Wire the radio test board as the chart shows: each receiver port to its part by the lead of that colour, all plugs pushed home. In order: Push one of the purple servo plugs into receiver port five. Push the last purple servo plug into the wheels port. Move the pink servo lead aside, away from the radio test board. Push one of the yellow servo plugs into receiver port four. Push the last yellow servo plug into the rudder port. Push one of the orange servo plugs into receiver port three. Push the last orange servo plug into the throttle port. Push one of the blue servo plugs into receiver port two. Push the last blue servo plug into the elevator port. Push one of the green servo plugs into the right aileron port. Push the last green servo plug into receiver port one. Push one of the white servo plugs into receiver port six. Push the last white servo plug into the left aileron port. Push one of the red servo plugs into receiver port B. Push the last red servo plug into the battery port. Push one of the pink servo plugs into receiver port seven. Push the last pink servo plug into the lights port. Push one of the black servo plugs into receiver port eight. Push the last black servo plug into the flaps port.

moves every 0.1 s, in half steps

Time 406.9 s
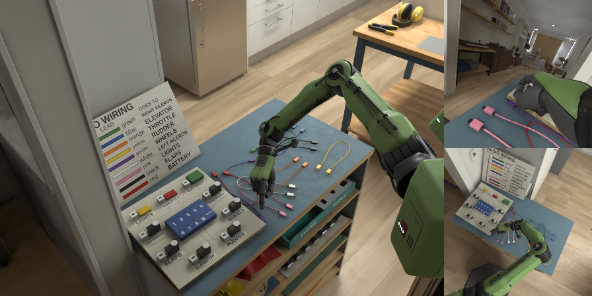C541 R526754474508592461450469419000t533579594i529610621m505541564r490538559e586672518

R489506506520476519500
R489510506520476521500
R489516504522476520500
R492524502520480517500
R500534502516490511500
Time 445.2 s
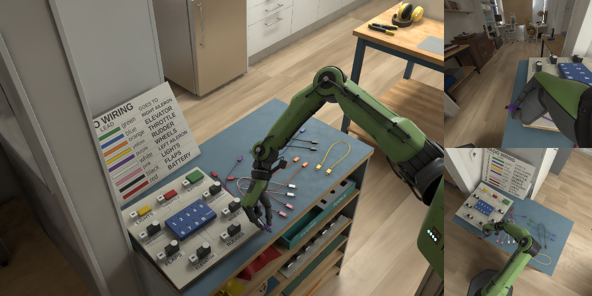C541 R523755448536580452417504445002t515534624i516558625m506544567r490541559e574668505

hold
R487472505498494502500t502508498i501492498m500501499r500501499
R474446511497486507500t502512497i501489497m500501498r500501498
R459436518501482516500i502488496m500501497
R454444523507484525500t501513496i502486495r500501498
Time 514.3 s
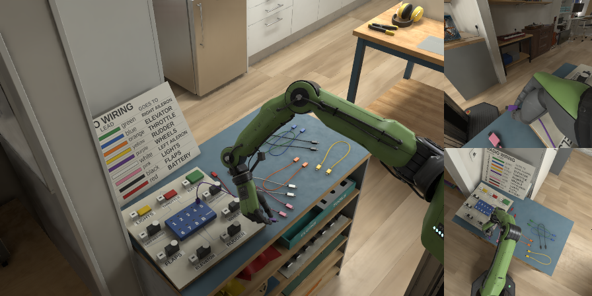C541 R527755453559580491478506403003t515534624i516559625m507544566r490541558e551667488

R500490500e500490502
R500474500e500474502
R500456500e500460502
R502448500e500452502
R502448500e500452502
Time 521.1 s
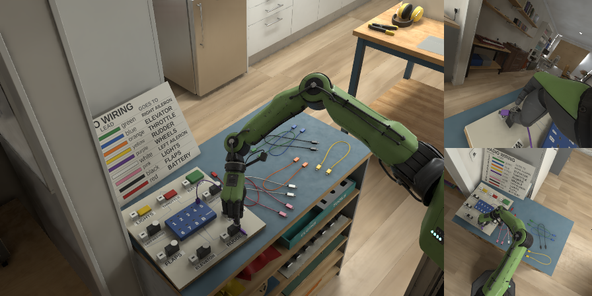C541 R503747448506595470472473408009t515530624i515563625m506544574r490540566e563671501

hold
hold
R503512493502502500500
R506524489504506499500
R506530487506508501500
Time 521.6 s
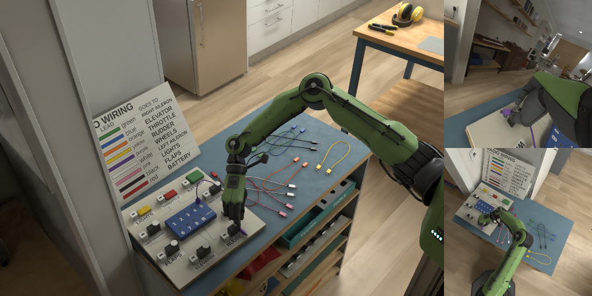C541 R504749448506596471470474408009t515530624i515563625m506544574r490540566e563671501

R504528489505506503500
R503524493505506503500
R502522498503504504500
R502518498503504504500
R502514498503502504500
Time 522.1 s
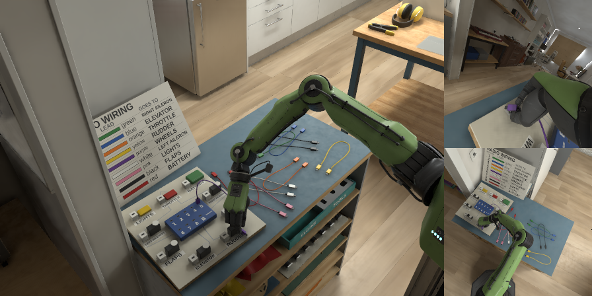C541 R504756446502597474466476409009t515530624i515563625m506544574r490540566e563673501

hold
hold
hold
hold
Rt500504500i500496500
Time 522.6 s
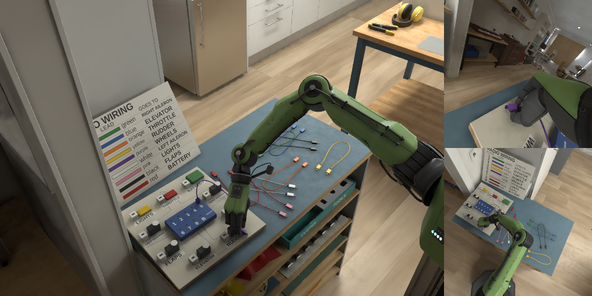C541 R504756446502597475466477409009t515530624i515563625m506544574r490540566e563673501

hold
Rt500504500i500496500
Rt500501500i500499500
Rt501505499i501495499m500500499r500500499
Rt501510497i502490497m500500497r500500497
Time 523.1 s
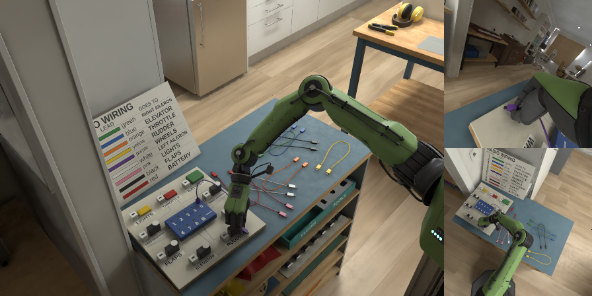C541 R504756446502597475466477409004t515533624i516560625m506544574r490540566e563673501

Rt500506498i501494498
Rm500500497r500500497
R500498500m500500497r500500497
R500492500498498498500t500506499m500500497
R498484500497496496500m500500497r500501497
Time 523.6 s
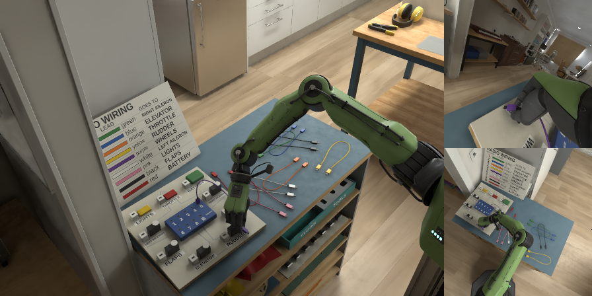C541 R504755446502597474467476409003t515533624i516558625m507544569r490540561e563673501

R498478500497496496500
R498474500497494494500m500500497
R500470502495494495500
R500474502495494495500
hold
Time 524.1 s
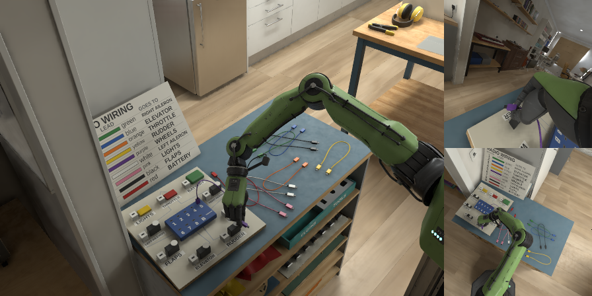C541 R504749446507596471470475408002t515534624i516558625m507544566r490541559e563671501

hold
hold
R496474499500492500500t501507498i501494498r500501499
R491452496501488504500t501510497i501491497m500500499r500501498
R484458483497492515500t501511497i501490497m500501498
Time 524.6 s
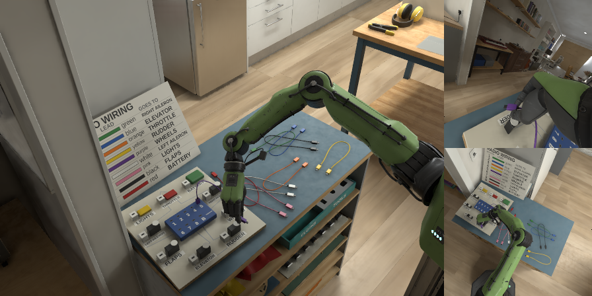C541 R503743446507596472476474407002t515534624i516558625m507544565r490542558e562668499

R484484470492502524500r500501498
R481504465494512530500t501512496i502489496
R477514464500518531500m500500499
R477516466508522531500t501514495i502487495
R478516470510524529500t502517494i503485494
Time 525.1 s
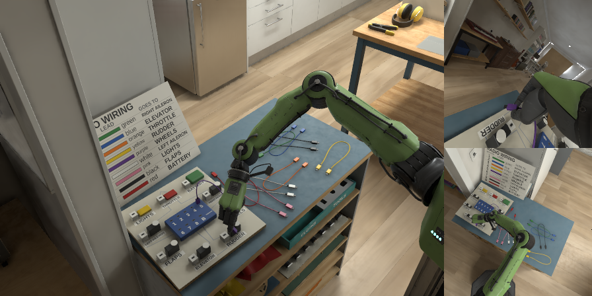C541 R497744438482594472472468409002t515534624i516557625m507545563r490543556e565670502

R483514475512524528500t502519493i503482493
R486512480513524526500t502521492i503480492
R487508486515524526500t502518493i503482493
R492506491515524524500t502516494i503484494
R497502496517524523500t501510497i502491497m500500499r499500499
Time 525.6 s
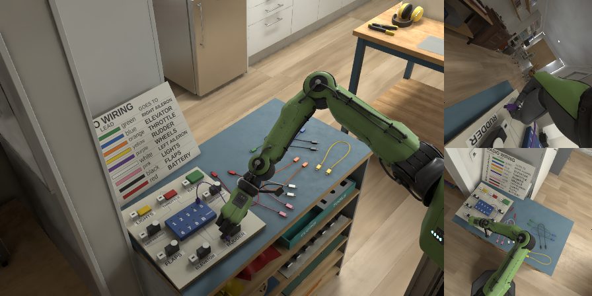C541 R492747434455589492459471413001t515535624i517557625m507545563r490543556e566672503

R502496502517524523500
R507494507519524523500
R511492514518526521500
R516488519520526521500t501512497i501489496
R519486523520526519500t501510497i501490496
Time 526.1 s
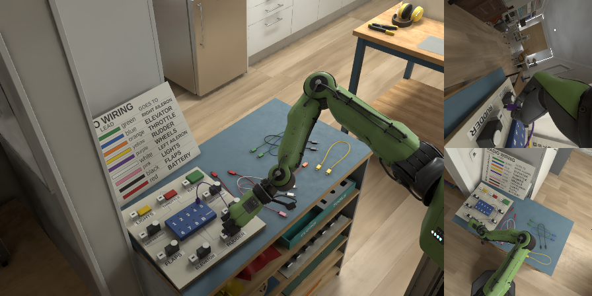C541 R494745438440578518445476420002t515534624i516557625m507545562r489543555e566672504

R522482528520526519500t502513496i502488495
R525480534520526519500t502516494i502486494m500500501
R522480541521528516500t502518493i502484493
R516486550523528514500t502520492i503481492
R502506563522526508500t502522492i504479491
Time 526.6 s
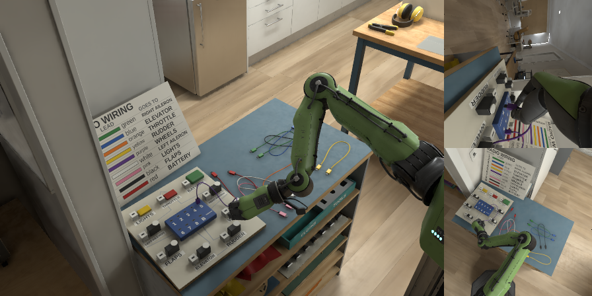C541 R499740449437563546431482430001t516535624i516557625m507545563r489543555e567674505

R491528569519524502500t502523491i504478490
R484538562512516498500t502519493i503481492
R478534543505508495500t502516494i503483493
R477522531502504498500t502514495i503485494m500500499
R480508522502504500500t502509497i502490497
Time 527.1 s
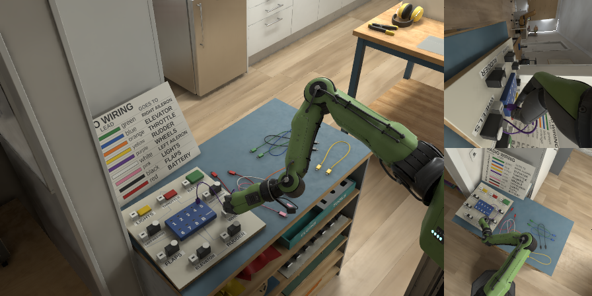C541 R495747462444561556424488437001t515535624i516557625m507545563r489543555e568679507

R488502512
R494500503t501510497
hold
hold
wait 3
R500498500
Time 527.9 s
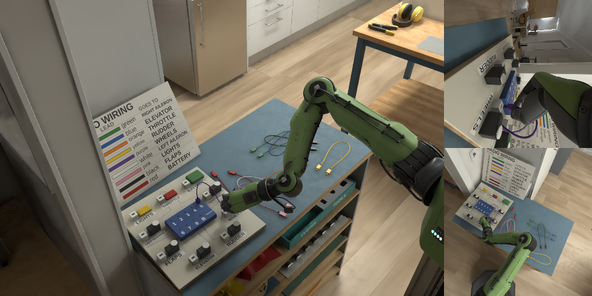C541 R494747464444561557423488438002t516534624i516557625m507545562r489543555e568678506

hold
hold
R502502498504496499500
R504506497508492498500
R502506498506492497500
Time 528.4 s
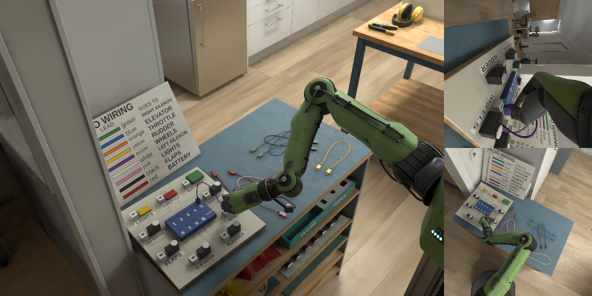C541 R494748463443560557424490435002t516534624i516557625m507545562r489543555e569680507

R500506500502494498500
R500506500
R500508500500498498500
hold
hold
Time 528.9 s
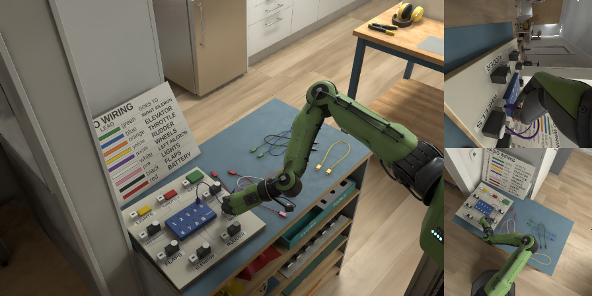C541 R494749464443560556426492433002t515534624i516557625m507545562r489543555e571683509

Rt502511497i502488496m500500501
Rt501510497i501490496
Rt502514495i502486494
R500504500t503520493i503480491
R500506500498500498500t503518494i503482493
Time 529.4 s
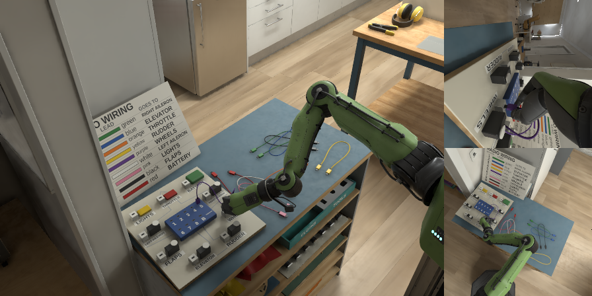C541 R494749463443560556426492433002t515534624i516557625m507545563r489543555e571683509

R500508502498500500500t502514496i502486495
R503508504t504517494i503483493
R503510504500500502500t505519493i504480491
R502510502500500502500t506522492i505476489
R502514502t506524490i506473487
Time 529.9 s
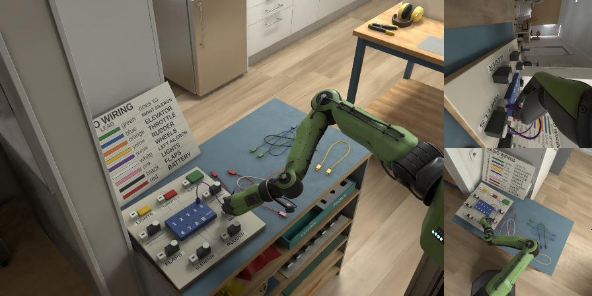C541 R494750464442560555427490433000t513536624i516558625m507545563r489543555e576695512

R500514502t507527489i506471485
hold
R498512502t509526489
hold
hold
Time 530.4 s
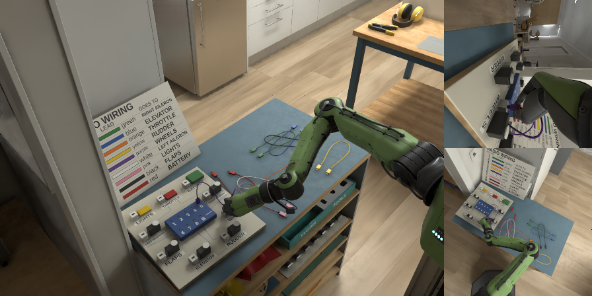C541 R495751463441559555427490433000t513537623i516557625m507545563r489543555e579702512

hold
hold
R500492500502500500500e481452498
R500482498e464416491
R500484498t507527487i505475486e467430490
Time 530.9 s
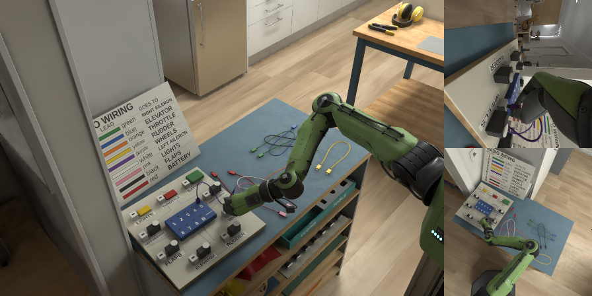C541 R495750464442559556427491433000t516536624i516555624m507545563r489543555e576694512

R502494498500502500500t504521491i503481491m500500499e487470494
Rt502513496i502489496r500501500e496494499
Rt501512496
Ri496487494
Rt503513496i500488495
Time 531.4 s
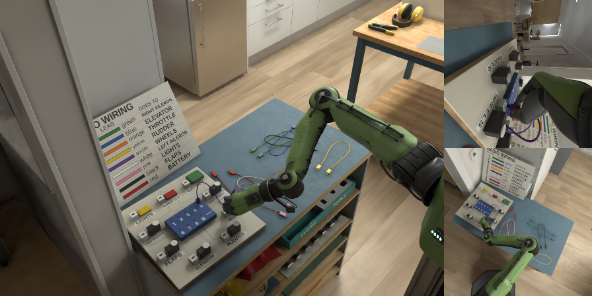C541 R495749463442559556426491433002t517534624i516557625m507545562r489544555e574690511

hold
hold
hold
R500498500
R500490500e500490500
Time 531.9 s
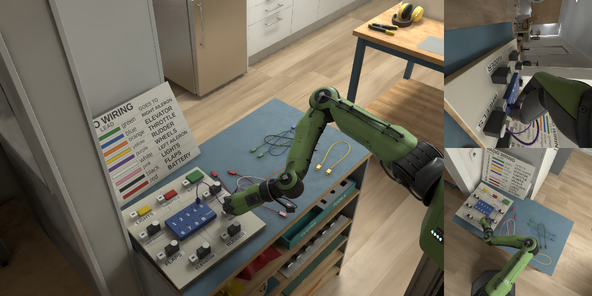C541 R495749463442559556426491433002t518534624i516556625m507545562r489544555e574690511

R502476500t500514496m500500501e502480502
R502460500e500458500
R500446500e493438495
R500442500e491434496
R500444500e495444497
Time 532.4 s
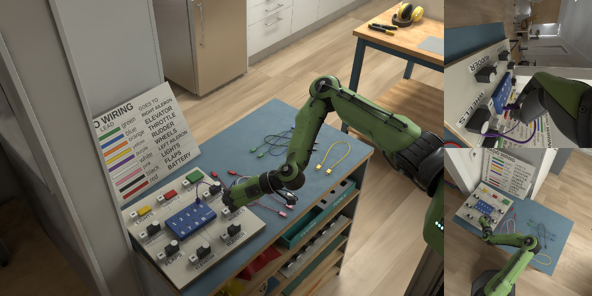C541 R495739463442559557426491434002t518534625i516557625m507545563r489544555e573678510

R502450500e500452500
R502452502e500454500
R502458502e505464503
R500470502t500513495e512486508
R500486500e509500506
